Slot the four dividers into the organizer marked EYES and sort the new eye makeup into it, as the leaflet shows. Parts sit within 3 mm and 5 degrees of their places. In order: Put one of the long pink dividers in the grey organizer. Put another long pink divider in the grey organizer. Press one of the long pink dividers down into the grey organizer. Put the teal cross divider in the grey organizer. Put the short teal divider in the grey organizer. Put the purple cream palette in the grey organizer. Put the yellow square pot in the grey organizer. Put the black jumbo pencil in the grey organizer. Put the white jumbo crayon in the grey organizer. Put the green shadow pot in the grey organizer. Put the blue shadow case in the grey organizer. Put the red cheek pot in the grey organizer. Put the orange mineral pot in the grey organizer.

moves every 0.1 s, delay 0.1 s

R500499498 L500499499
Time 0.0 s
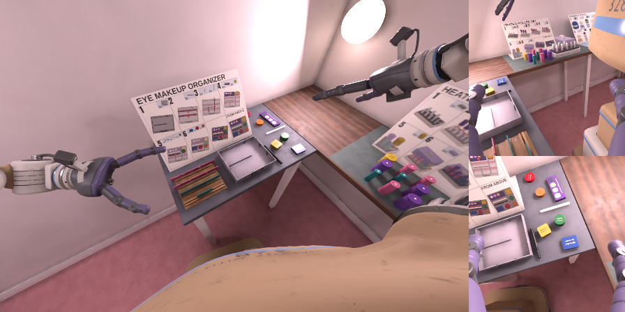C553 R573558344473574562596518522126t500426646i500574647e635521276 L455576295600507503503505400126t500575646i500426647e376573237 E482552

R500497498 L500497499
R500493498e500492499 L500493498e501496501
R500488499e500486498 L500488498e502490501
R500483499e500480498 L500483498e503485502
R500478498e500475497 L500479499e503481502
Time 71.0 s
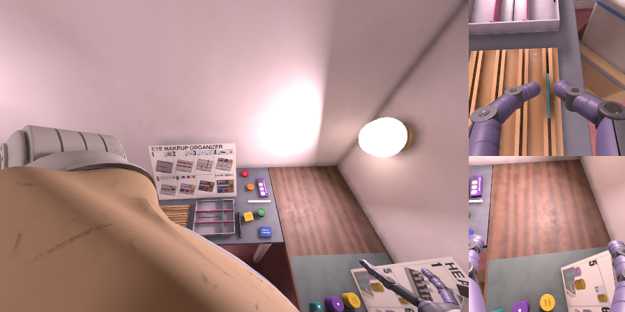C548 R605622263510564576599500487126t500426646i500574647e604581153 L421680307567574502503500400013t500515646i500485647e390571303 E542548

hold
hold
hold
L499506499
L499514499
L499518499500501500500
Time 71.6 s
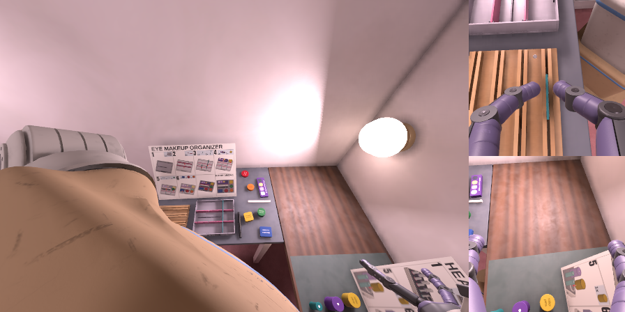C548 R605622263510564576599500487126t500426646i500574647e604581153 L422681307567574502503500400013t500515646i500485647e390572302 E542548

L499519499
L499515499500500501500
L500511499
L500505499
L500501499
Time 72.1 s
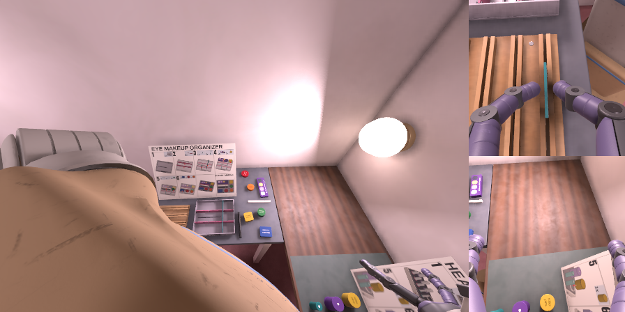C548 R605622263510564576599500487126t500426646i500574647e604581153 L421689307567574502503500400013t500515646i500485647e395581298 E542548

hold
Lt500496500i500505500
hold
Lt500496500i500505500
Lt500496500i500505500
Lt500496500i500505500
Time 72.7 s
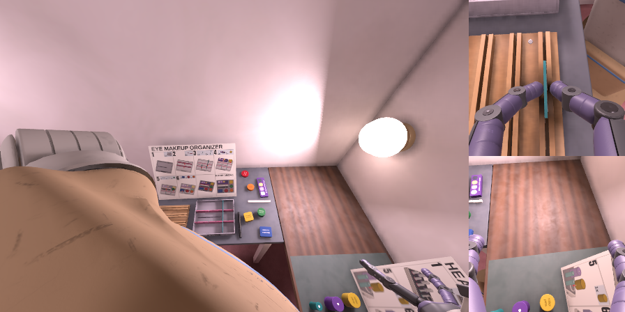C548 R605622263510564576599500487126t500426646i500574647e604581153 L421690307567574502503500400005t500511646i500490647e395581297 E542548

Lt500496500i500505500
Lt500499499i500503498
Lt500495497i500510495
Lt500490495i500516492
Lt500489495i500517492
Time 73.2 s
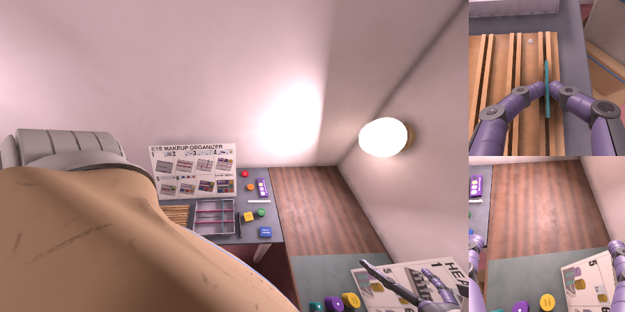C548 R605622263510564576599500487126t500426646i500574647e604581153 L421690307567574502503500400000t500509646i500492647e395581297 E542548

L500498499
L500490499
L500481499
L505477499500495500500
L512478500500490499500
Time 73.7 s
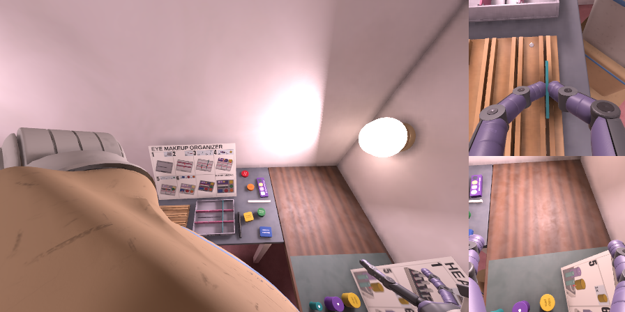C548 R605622263510564576599500487126t500426646i500574647e604581153 L421685307566575502503500400000t500508645i500493646e391574300 E542548

L518484500500485499500e493487501
L522490499500482500500e496494497
L523494500501480500500
L524494499501479499500
L523495499500479499500
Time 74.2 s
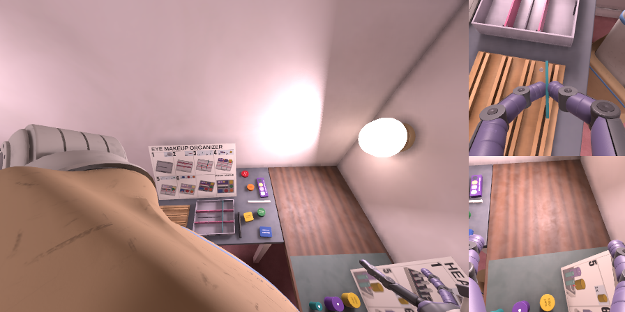C548 R605622263510564576599500487126t500426646i500574647e604581153 L430680307563575519528500404000t500508645i500493646e389571299 E542548

L524495499500479500500
L523496500501480500500
L524496500501479500500
L524497500500480500500
L524498499500480500500
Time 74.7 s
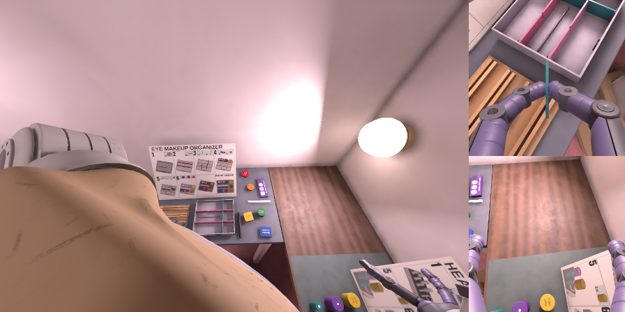C548 R605622263510564576599500487126t500426646i500574647e604581153 L442678308553574541561500421000t500508645i500493646e389574290 E542548

L524498499501480500500
L524499500501480500500e515522473
L524500500500479500500
L524501501500480500500
L524501501500480500500
